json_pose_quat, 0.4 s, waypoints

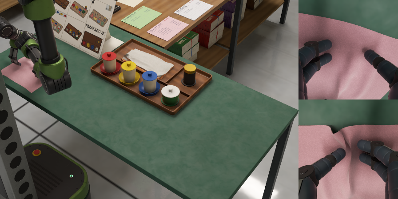R 251 46 797, -1 1 -100, -100 -1 1, 19, tips 0 -13 145, 12 22 146, -12 24 147. L 257 215 806, -1 0 -100, 100 8 -1, 49, tips 0 34 146, 12 -33 146, -12 -33 147. Base. Camera -777 -1380 2168, 58 45 -67, 61 -79 -1
{"right": {"position": [0.251, 0.046, 0.797], "rotation": [0.002, 0.710, -0.704, -0.006], "gripper": 0.019, "thumb": [0.000, -0.013, 0.145], "index": [0.012, 0.022, 0.146], "middle": [-0.012, 0.024, 0.147]}, "left": {"position": [0.257, 0.215, 0.806], "rotation": [0.004, -0.678, -0.735, 0.003], "gripper": 0.049, "thumb": [0.000, 0.034, 0.146], "index": [0.012, -0.033, 0.146], "middle": [-0.012, -0.033, 0.147]}, "base": [0.000, 0.000, 0.000]}

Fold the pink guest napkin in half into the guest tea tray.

{"right": {"position": [0.252, 0.046, 0.794], "rotation": [0.000, 0.709, -0.705, -0.002], "gripper": 0.010, "thumb": [0.000, -0.004, 0.145], "middle": [-0.012, 0.023, 0.147]}, "left": {"position": [0.256, 0.215, 0.806]}}
